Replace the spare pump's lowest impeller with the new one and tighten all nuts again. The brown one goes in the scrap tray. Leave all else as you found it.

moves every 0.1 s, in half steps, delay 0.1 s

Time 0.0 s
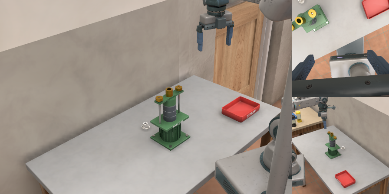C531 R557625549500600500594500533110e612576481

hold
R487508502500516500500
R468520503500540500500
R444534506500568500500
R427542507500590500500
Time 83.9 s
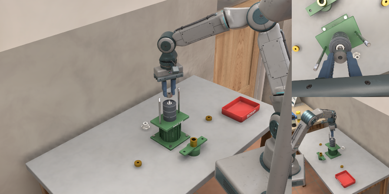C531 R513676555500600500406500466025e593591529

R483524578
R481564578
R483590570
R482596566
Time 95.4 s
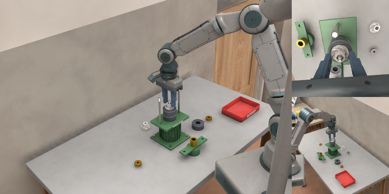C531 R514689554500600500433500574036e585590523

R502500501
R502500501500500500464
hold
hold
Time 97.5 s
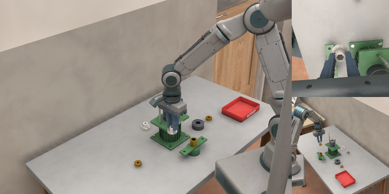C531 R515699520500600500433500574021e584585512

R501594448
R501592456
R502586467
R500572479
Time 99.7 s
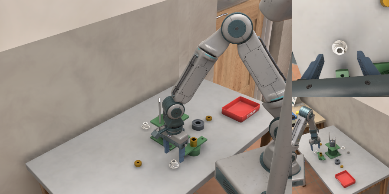C531 R515720508500600500433500574072e569592514

R502394530
R499394537
R499396544
R500400550
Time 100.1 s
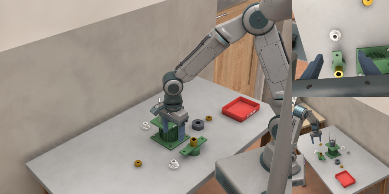C531 R515697514500600500433500574072e584584509

R498404554
R499408560
R498412568
R499422579
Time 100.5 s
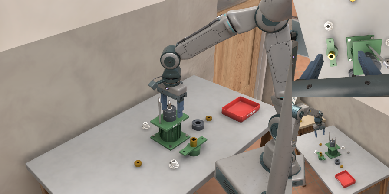C531 R514677525500600500433500574072e591581505

R497436587
R497476593
R498518591
R499564573500500500500
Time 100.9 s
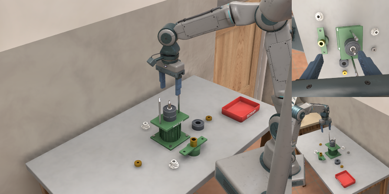C531 R514665542500600500433500574072e592582509

R498590548
R499604525
R498598512
R499580504
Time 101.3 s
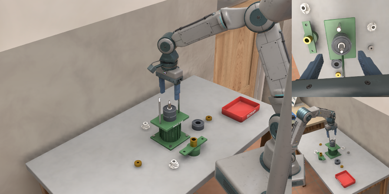C531 R514681553500600500433500574072e588588520

R500560500
R500542500
R500528500
R500514500
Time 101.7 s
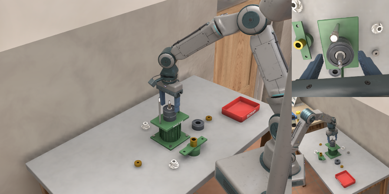C531 R514695554500600500433500574072e584591525

hold
hold
hold
R500500500500500500460
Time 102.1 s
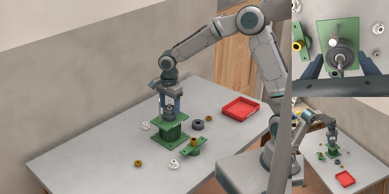C531 R514697554500600500433500574072e583592526

R500500500500500500460
R500500500500500500460
R500500500500500500490
R500484500500500500490
R500456500500500500490
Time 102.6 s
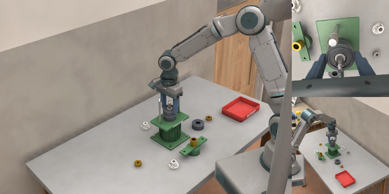C531 R514696554500600500433500574057e583592526

R502424501
R502400499
R501388498
R497382495
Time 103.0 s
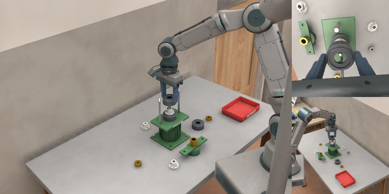C531 R514680554500600500433500574057e587588521

R492386485
R484392470
R470422447
R458470425
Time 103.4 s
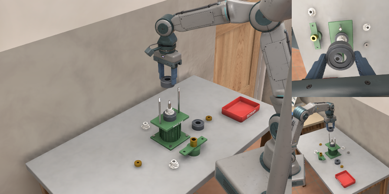C531 R512657550500600500433500574057e590584514

R454524417
R456564424
R463588437
R470598445
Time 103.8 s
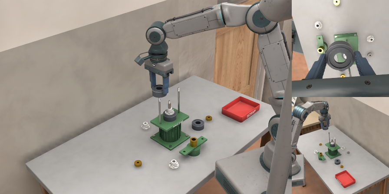C531 R502663534500600500433500574057e586584511

R475604453
R479608460
R482610470
R485612473
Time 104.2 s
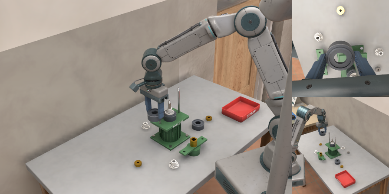C531 R497685525500600500433500574057e577589514

R488612478
R489614482
R491612487
R495610490
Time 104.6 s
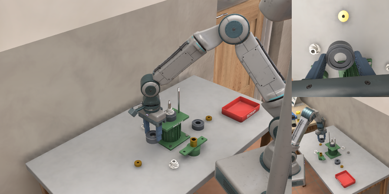C531 R495709521500600500433500574057e566596519

R498596493e454546522
R499576498
R500552500
R500532500
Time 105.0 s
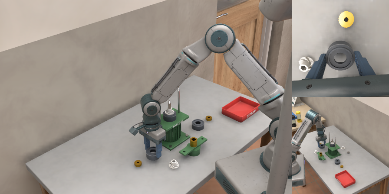C531 R494727520500600500433500574057e557605523

R501518498
R500510500
hold
R499504502
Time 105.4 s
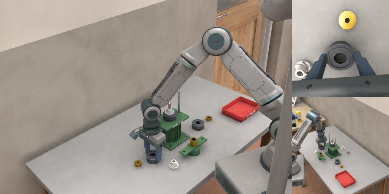C531 R494730519500600500433500574057e554608524

hold
hold
R502504501500500500515
hold
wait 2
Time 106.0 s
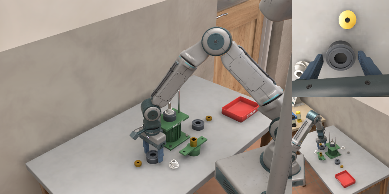C531 R494731519500600500433500574072e554608524

R500484500
R499460502
R501430502
R503408503
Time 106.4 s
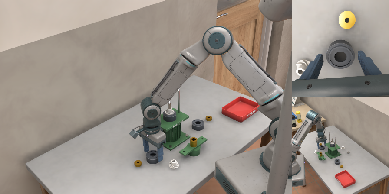C531 R494728519500600500433500574072e556606523

R505394506500500500464
R505390510
R508390515
R511392518
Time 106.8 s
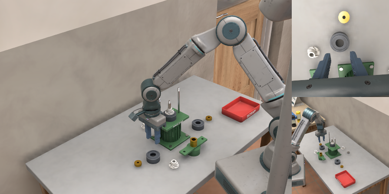C531 R495707521500600500433499574036e566597520

R516394524
R518396530
R520398537
R524402545
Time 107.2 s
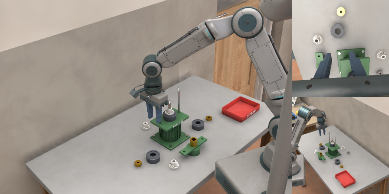C531 R498685525500600500433500574036e577589516

R531412555
R540426568
R543458578
R546498583
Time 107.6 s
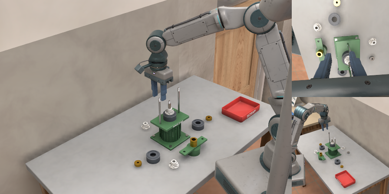C531 R504667536500600500433500574036e586585513

R540542575
R533576558
R521596535
R513600520
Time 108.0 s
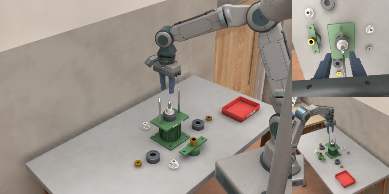C531 R512673551500600500433500574036e589586517

R505588510
R503568505
R500548500
R500532500
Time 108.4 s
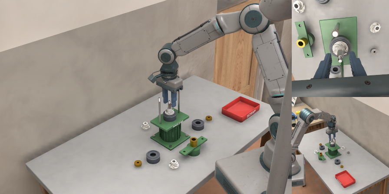C531 R514691554500600500433500574036e585590524

R500520500
hold
hold
hold
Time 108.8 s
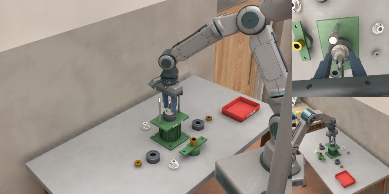C531 R514696554500600500433500574036e584592526

hold
R500500500500500500464
hold
hold
hold
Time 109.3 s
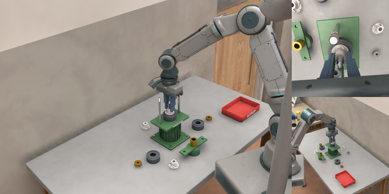C531 R514696554500600500433500574021e584592526

R500496500
R500474500
R500444500
R501414498
R502398499
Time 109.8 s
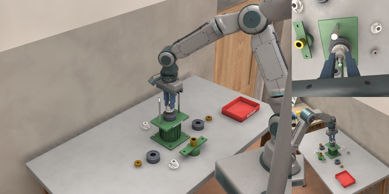C531 R514690554500600500433500574021e585590524

R504390501
R510396501
R540434499
R571482498
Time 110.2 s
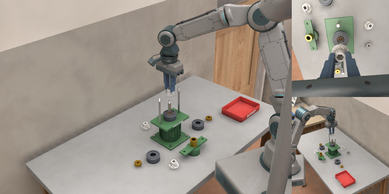C531 R515669554500600500433500574021e590585516

R587530501
R583562502
R575582502
R573586501
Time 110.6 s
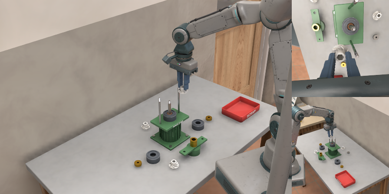C531 R530672554500600500433500574021e598581508

R571588500
R566590501
R561594499
R558596501
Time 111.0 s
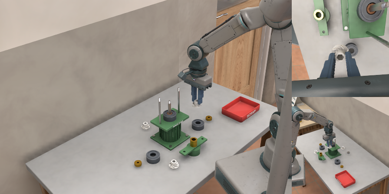C531 R545690554500600500433500574021e601581509

R554598500
R550598500
R542596500
R534592500
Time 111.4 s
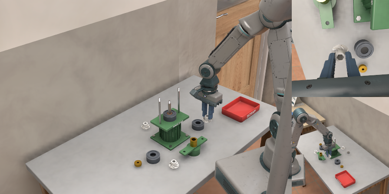C531 R556710553500600500433500574021e600584518

R521576500
R511558499
R504536499
R502522501
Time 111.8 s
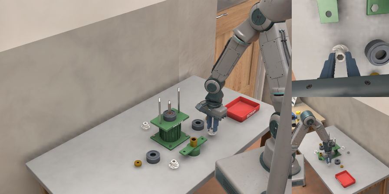C531 R561726553500600500433500574021e595590529

R499512502
R499508502
R500506500
hold
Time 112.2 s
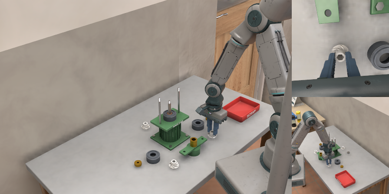C531 R561729553500600500433500574021e594592531

hold
R500504500
R500500500500500500515
hold
hold
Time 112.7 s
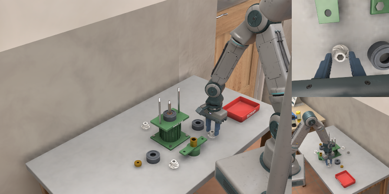C531 R561730553500600500433500574036e594592531

hold
R500494500
R500472500
R500442500500500500536
R496412501
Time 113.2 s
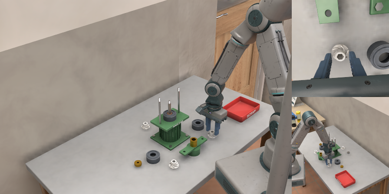C531 R561728553500600500433500574036e595591530

R489396501
R481388501
R473388498
R465390500
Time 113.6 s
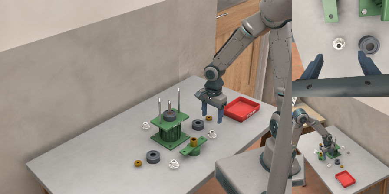C531 R559708553500600500433500574072e603583515

R458392500
R450396500
R442400499
R431408500
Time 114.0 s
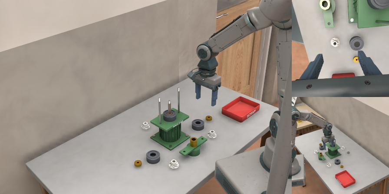C531 R551685553500600500433500574072e604578502

R423416500
R410436500
R401460502
R401506502
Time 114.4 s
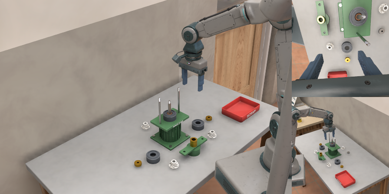C531 R535668554500600500433500574072e601579504

R412550501
R435586499
R456604499e458538563
R477608499
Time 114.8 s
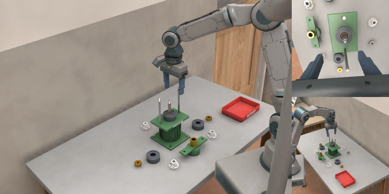C531 R518675554500600500433500574072e591586518

R487604500
R494586500
R498566499
R500544500
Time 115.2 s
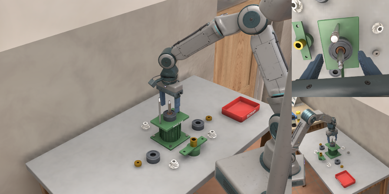C531 R514696554500600500433500574072e585592527

R502528501
R500514500
hold
hold
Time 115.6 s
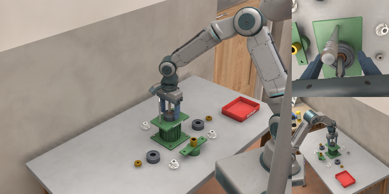C531 R514703554500600500433500574072e582595530

hold
R502500501500500500460
R502500501500500500460
R500500500500500500460
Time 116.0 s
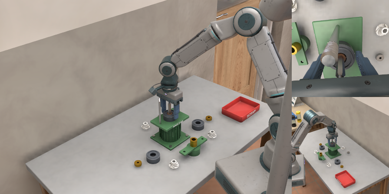C531 R514703554500600500433500574057e582595530

R500500500500500500490
R500484500500500500490
R500456500500500500490
R500424500
R500400500
